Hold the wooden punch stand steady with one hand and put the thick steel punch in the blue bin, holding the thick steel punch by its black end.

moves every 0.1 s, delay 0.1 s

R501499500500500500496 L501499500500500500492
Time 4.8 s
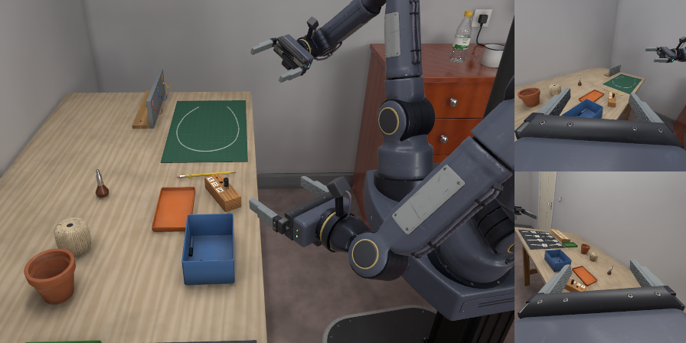C533 R507609550427507432436458565110e587552546 L510622421440507580580501560110e593556379

R499502498501498499500 L500501504499499499500
R495507494504496498493 L498503511498499498485
R489514489507493496500 L496507523496498495500
R483520485510490495496 L493511533493497493492
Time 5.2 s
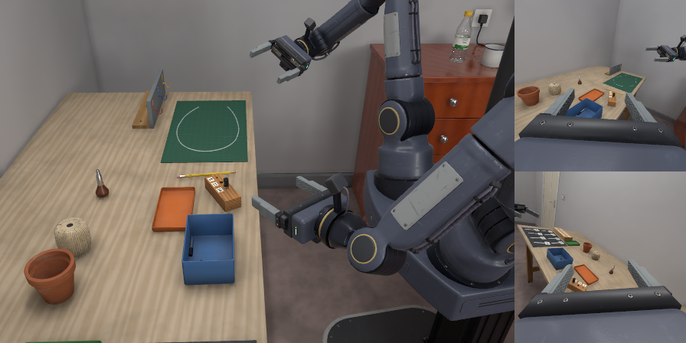C533 R504612548431513429431457559103e586553547 L509624425439511578579500561095e593555381

R480524483512487493500 L492513540492496491500
R478526482513486492497 L491515543491495491493
R479526482513487492500 L491516544491495490500
R479526482513487493496 L491515544490495490492
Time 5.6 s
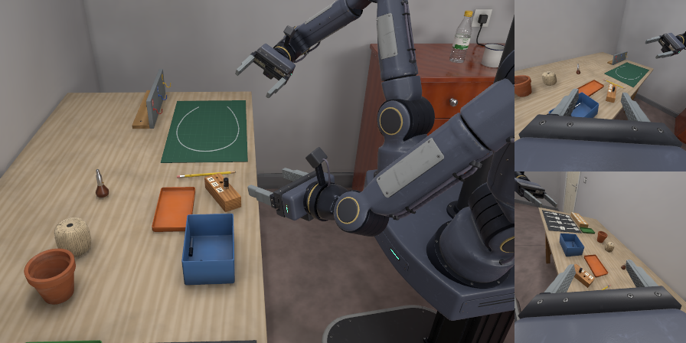C533 R495622541448532421418457537096e579557553 L505630442437528572575497566080e591554386

R478527481513487493500 L491515544491495491500
R475529479513486493497 L491514545492496492492
R473531478513487493500 L491515543493496492500
R472533478513487492496 L491515544493496492493
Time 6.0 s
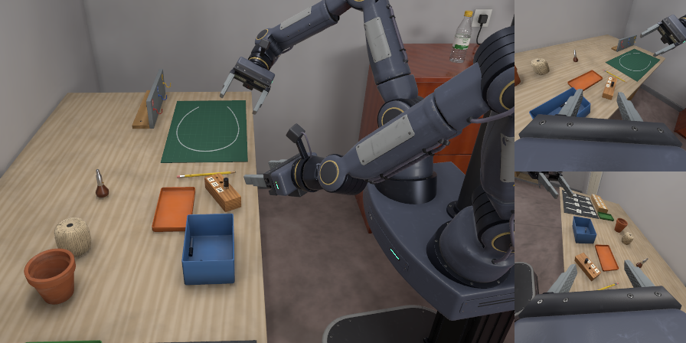C533 R484635533468551420409461512089e567564557 L501636461437544564570496571064e584554395

R474534479513487492500 L491516543493496492500
R477533480513487493496 L490517544493496492492
R481530482513487493500 L490518542492496492500
R484528484513487493500 L490519541491496492497
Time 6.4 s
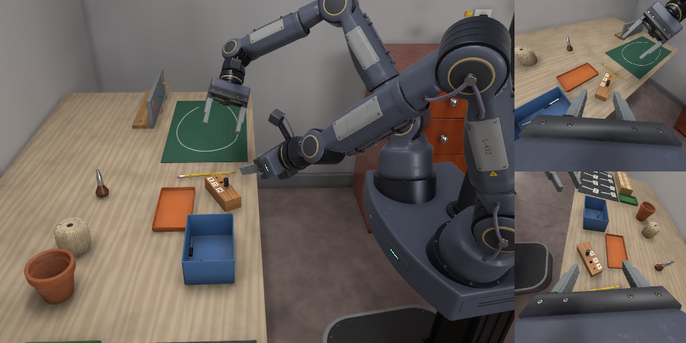C533 R474648525489567427405472489081e550573556 L496644479440558555566496575049e576555412

R487527486513487493500 L489520538491495491500
R490526488513486493500 L488522535490494489500
R494523490513486493500 L489522528490494489500
R497521492513487493500 L490521522490495489500
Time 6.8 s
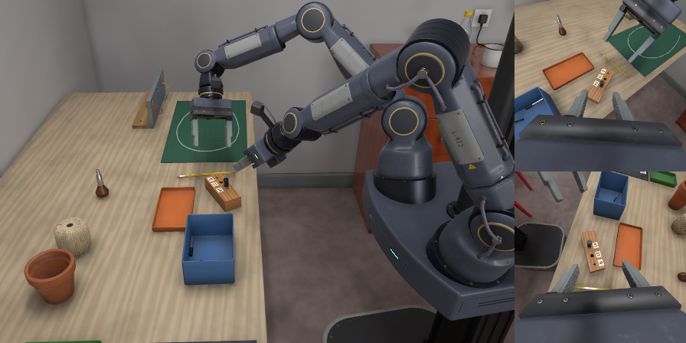C533 R469659520510579440407486466081e536582549 L491653493446573542559498580046e568561426

R500517494512488494500 L492518515491496491500
R502513497510490495500 L494514508493497493500
R504508498506493496500 L497508503496498496500
R504505499504496498500 L499505501498498498500
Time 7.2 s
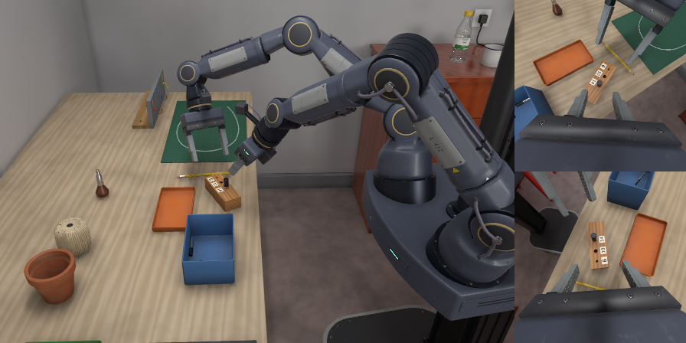C533 R469665519524585453412499452081e529587542 L488659498453583531556500583046e561568431

R502503499 L500502500
hold
hold
hold
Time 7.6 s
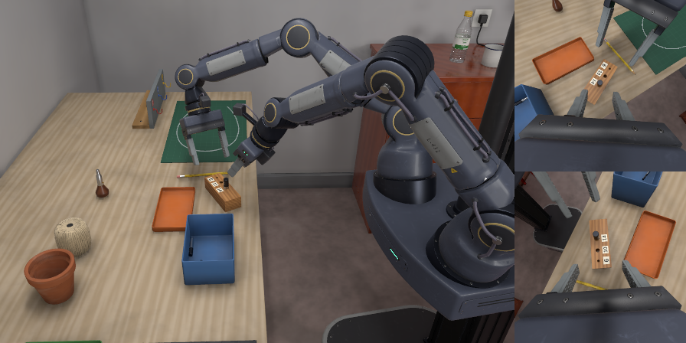C533 R470667519525586455413500451081e528588541 L488660498453583530555500584046e561569432

hold
hold
R502498499
R503497499 L502498498
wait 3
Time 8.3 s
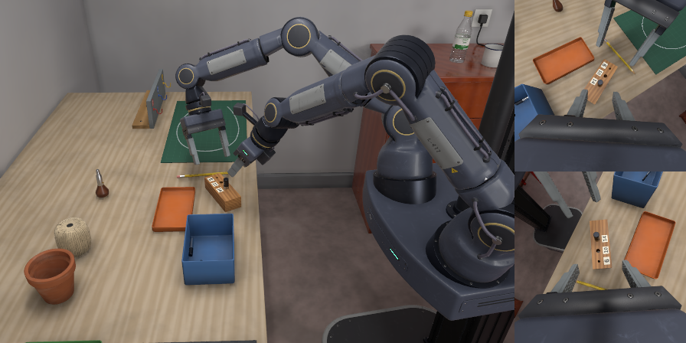C533 R470666519525586455413500451081e529587542 L488660498453583531555500584046e561568432

R502508496500500500495 L499503501500500500497
R504517493500500500490 L497506502500500500494
R505525491 L494511503
R506528490500500500487 L493513504500500500492
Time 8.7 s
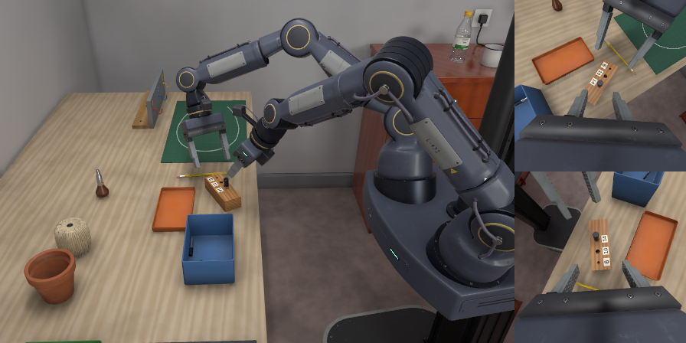C533 R471671517525586455413500451079e528589541 L487662499453583530555500584044e559570433

R505525491 L492515505
R504519493 L492515506500500500497
R503513496 L492514505
R503508497501500500460 L494512504500500500497
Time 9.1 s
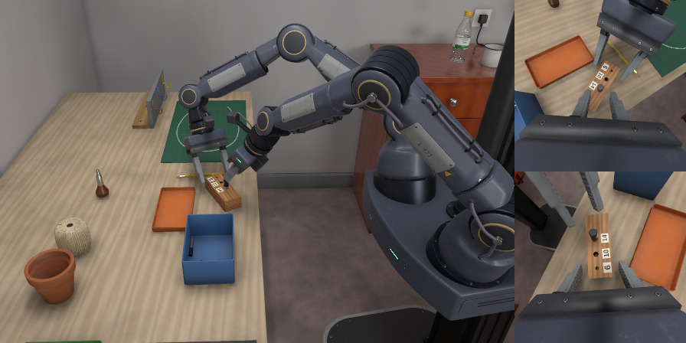C533 R472680514525585455413500451068e526592541 L483668501454583530555500584035e555576436

R502503498501500500460 L495510503
R502500498500499500460 L496508503
R502499499500500500490 L497507502
R501499499500500500490 L497505502
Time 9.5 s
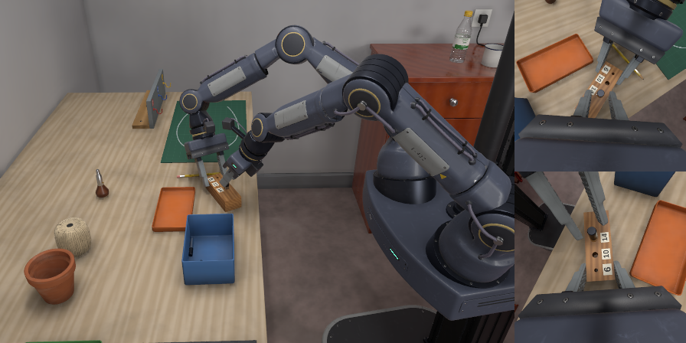C533 R473682513526586455413500450048e526592541 L481673503454583530555500584032e553579438

R501499499500500500490 L498504501
hold
hold
hold
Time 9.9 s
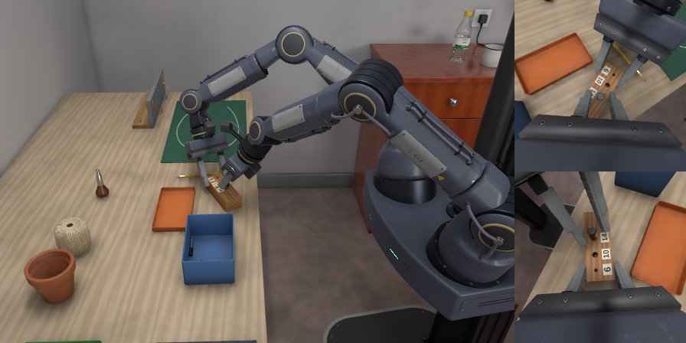C533 R473682513526586455413500450048e526592541 L480674503454583530555500584032e552580439

L501499500501500501468
hold
L501499499500500500500
hold
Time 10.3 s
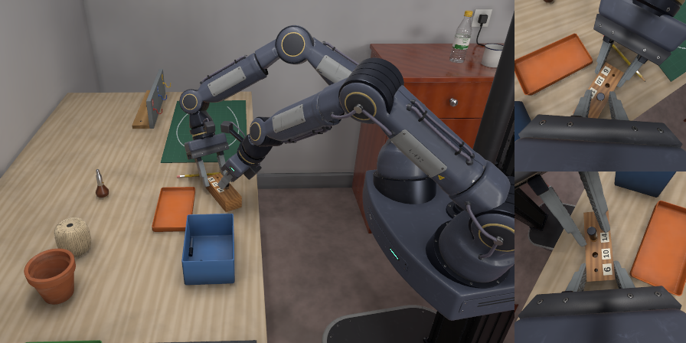C533 R473682513526586455413500450048e526592541 L480674503453583531555500584030e552580439

hold
hold
hold
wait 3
L501494499
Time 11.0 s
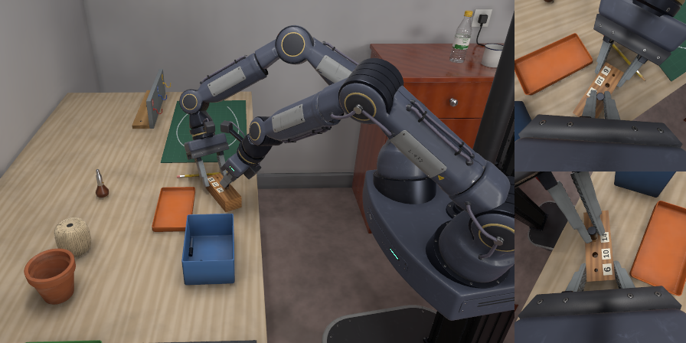C533 R472682513526586455413500450048e526592541 L480674503453583531555500584013e552580439

L501489499
L501484499
L501483499
L501482499
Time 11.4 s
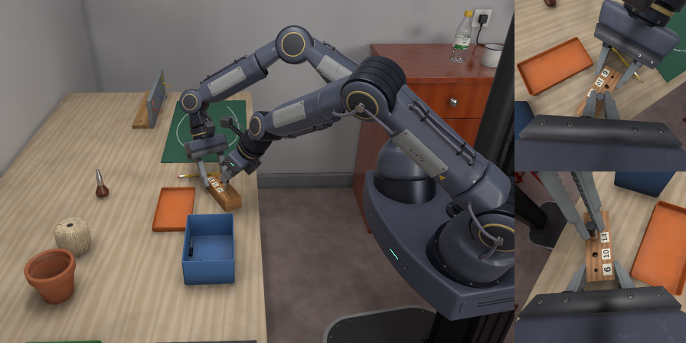C533 R472682513526586455413500450048e526592541 L480669503453583530555500584013e553578437

L501480499
L501475498500497500500
L500470494500494500500
L499465482500490500500
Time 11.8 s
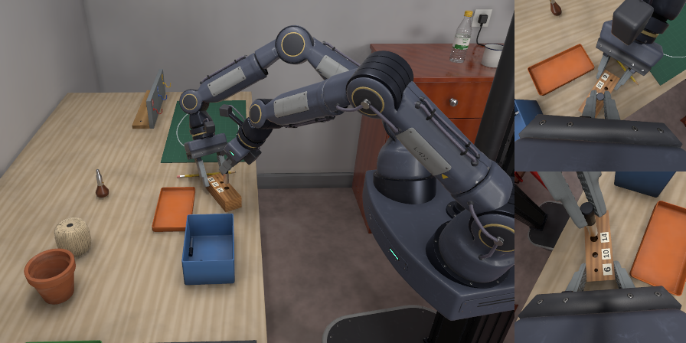C533 R473682513526586455413500450048e526592541 L479660502452583529551500586013e556574435

L497466468500487500500e513482483
L496474455500486501500e512482478
L496488448500487500500e510486478
L495496444500488500500
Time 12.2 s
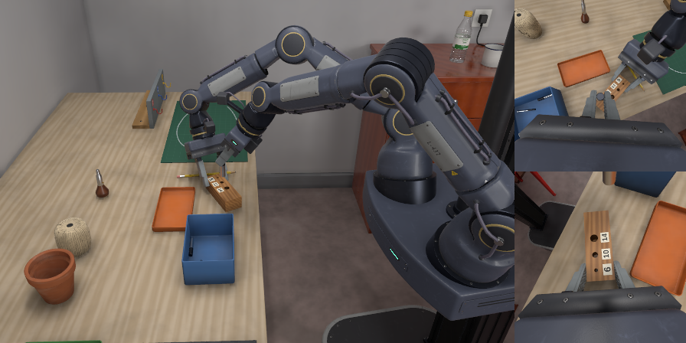C533 R473682513526586455413500450048e526592541 L477650486447583520535500594013e561567427

L495500446500489500500
L496501456500491500500
L498501466500494500500
L499500478499496500500
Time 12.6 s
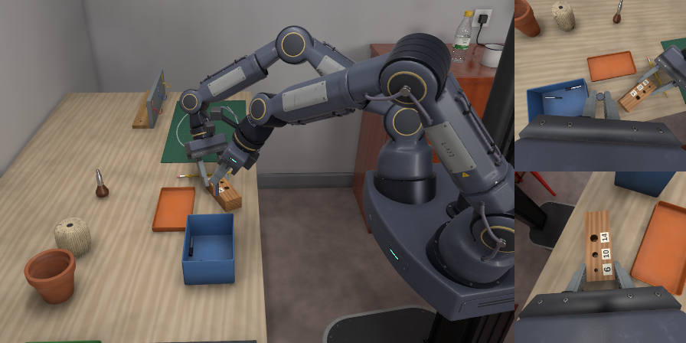C533 R473682513526586455413500450048e526592541 L475650468446583513523500597013e563564420

L500500487
L501500495500499500500
hold
L501499499
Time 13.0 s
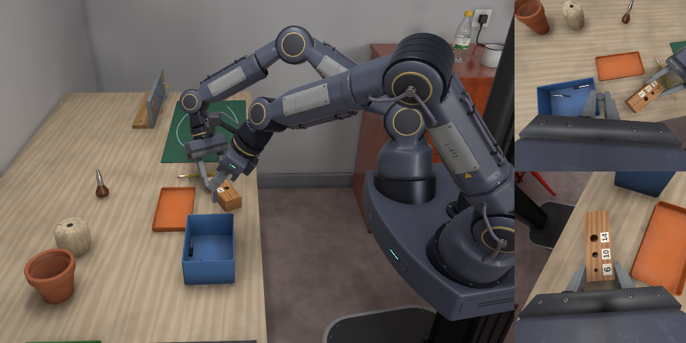C533 R473682513526586455413500450048e526592541 L475650465445583512521500598013e564563419

hold
L501499498
L501499491
L500501482
L500507470
L499514465
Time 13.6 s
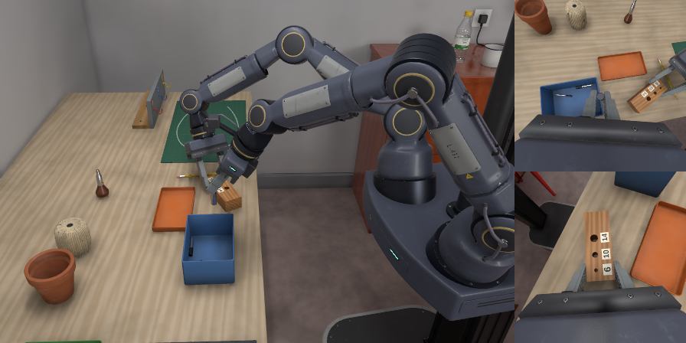C533 R473682513526586455413500450048e526592541 L475651460445583512521500598013e564563414

L500525471
L500533482e489508505
L501538493e486511515
L501538498
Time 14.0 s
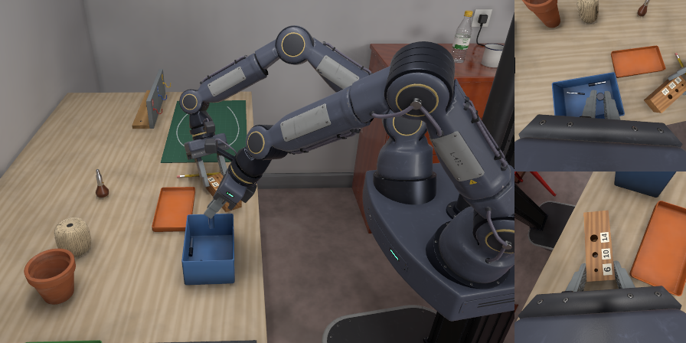C533 R473682513526586455413500450048e526592541 L474662450446583512521500598013e560566414

L501531499
L502523499
L502513500
L501508499
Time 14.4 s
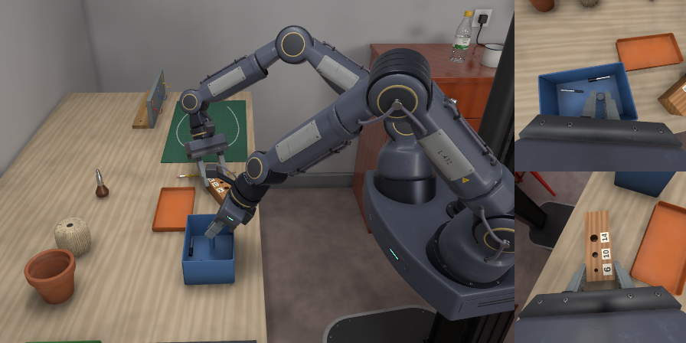C533 R473682513526586455413500450048e526592541 L474674450445583512521500598013e556570420

L501503499
hold
hold
L501500499500500500519
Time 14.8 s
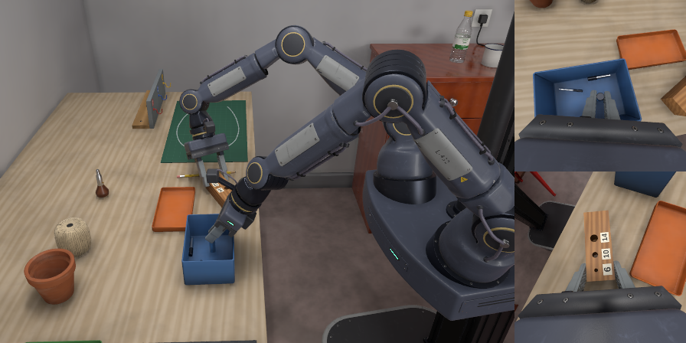C533 R473682513526586455413500450048e526592541 L474676450445583512521500598013e556570420

hold
hold
hold
hold
hold
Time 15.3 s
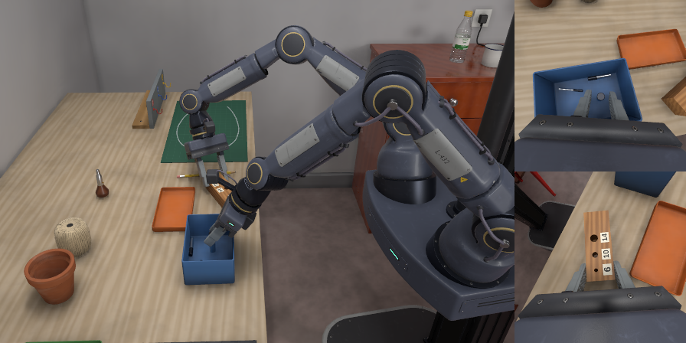C533 R473682513526586455413500450048e526592541 L474676450445583512521500598032e556570420

R501499500500500500524 L503495499
L506488499
L509481498
L511476498
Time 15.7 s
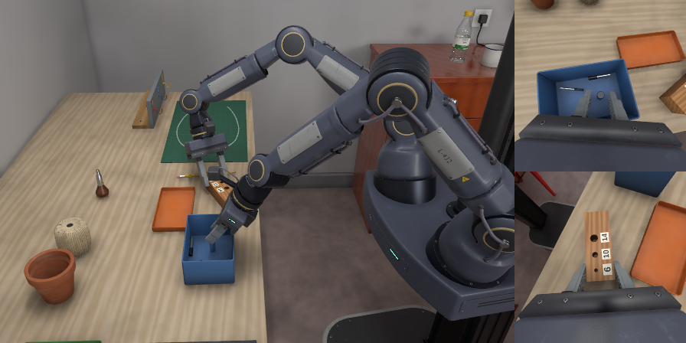C533 R472682513526586455413500450050e526592541 L476672449445583512521500598032e559568418

L512470497500500500540
L513464497500500500540
L513459497500500500540
L513458497500500500540
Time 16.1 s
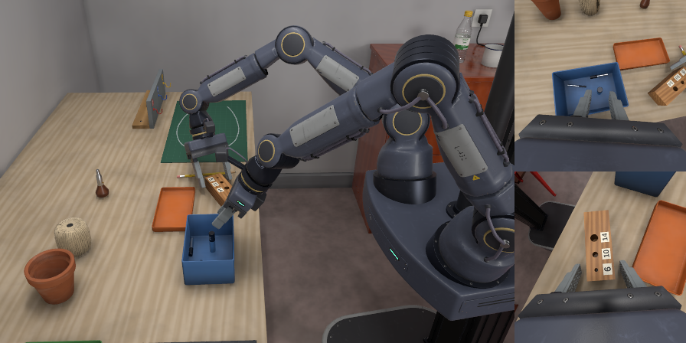C533 R473682514526586455413500450072e526592541 L481658448445583512521500598032e567561411

R500494500 L511459497500500500540
R499486503 L509468498500500500540
R497473506 L507479498500500500537
R496462508 L504488499
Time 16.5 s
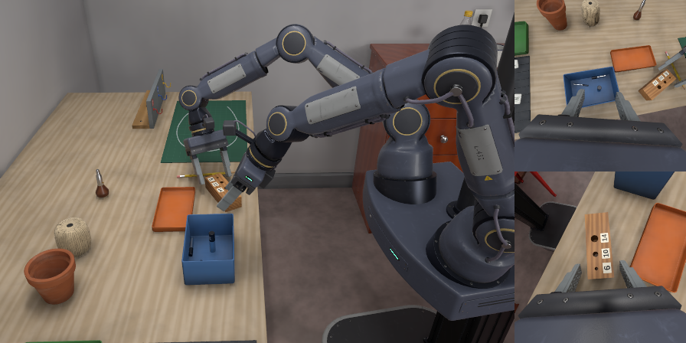C533 R472677515526586455413500450072e527590541 L484645448445583512521500598071e574557405

R496454508 L503493499
R498453506
R500462503 L501499499
R500472501
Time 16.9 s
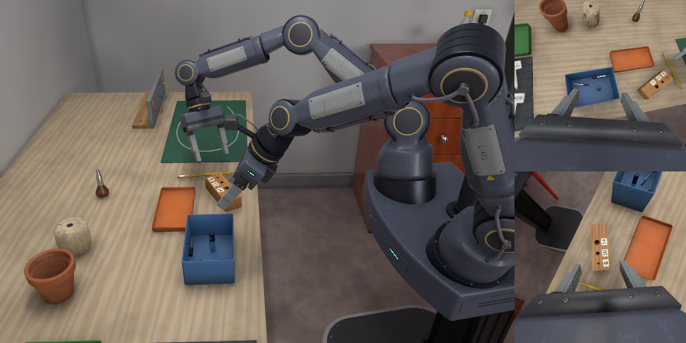C533 R470659518525586455413500450072e530584540 L485643448445583512521500598080e575556405

R501484500
hold
hold
R501499499
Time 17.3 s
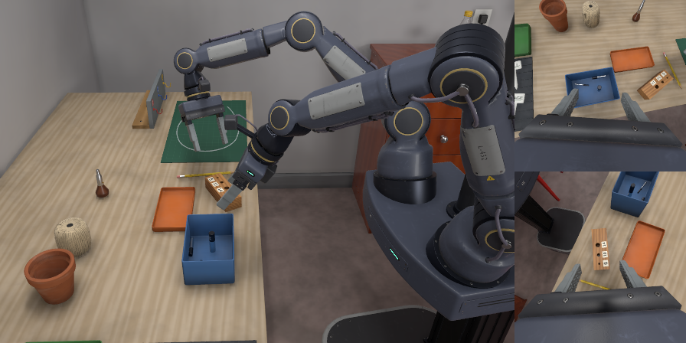C533 R470655518526586455413500450072e531583540 L484643448445583512521500598080e575556405

hold
hold
hold
hold
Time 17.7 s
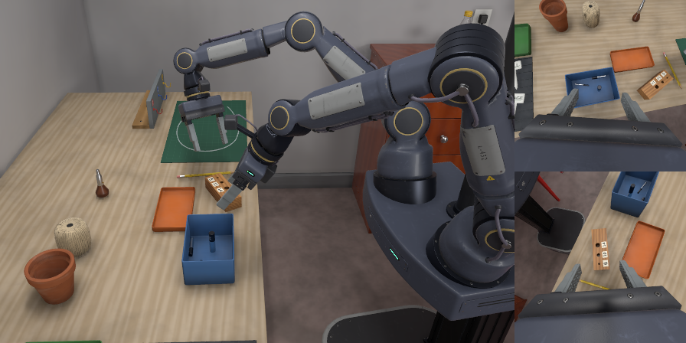C533 R470655518526586455413500450072e531583540 L484643448445583512521500598080e575556405

hold
hold
hold
hold
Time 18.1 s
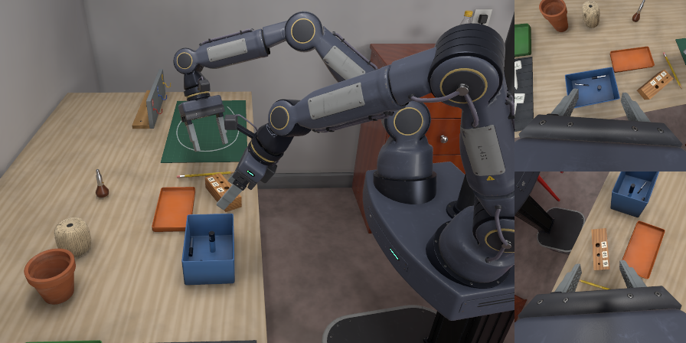C533 R470655518526586455413500450072e531583540 L484643448445583512521500598080e575556405

done
